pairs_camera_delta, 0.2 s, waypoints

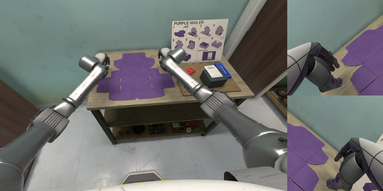R 123 -249 908, -10 32 94, -25 -93 28, 34, tips 13 16 134, 16 86 136, 6 47 80, -11 43 72. L -257 -209 882, 3 30 95, -8 95 -29, 26, tips 15 -29 134, 25 -72 135, 6 -72 136, -11 -73 131. Base. Head -5 52. Camera 1475, 0 -61 -80

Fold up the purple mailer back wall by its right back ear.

R: position x=-1 y=+18 z=+22 rotation rx=+0.2 ry=+0.0 rz=+0.0 grip=-1 thumb thumb_x=+0 thumb_y=+0 thumb_z=+1 index index_x=+0 index_y=+0 index_z=+0 middle middle_x=+0 middle_y=+0 middle_z=+0 ring ring_x=+0 ring_y=+0 ring_z=-1 | L: position x=+0 y=+17 z=+22 rotation rx=+0.2 ry=-0.1 rz=+0.0 grip=+1 thumb thumb_x=+0 thumb_y=+1 thumb_z=+0 index index_x=+0 index_y=-1 index_z=+0 middle middle_x=+0 middle_y=+0 middle_z=+0 | base forward=+0 left=+0 turn_left=+0.0
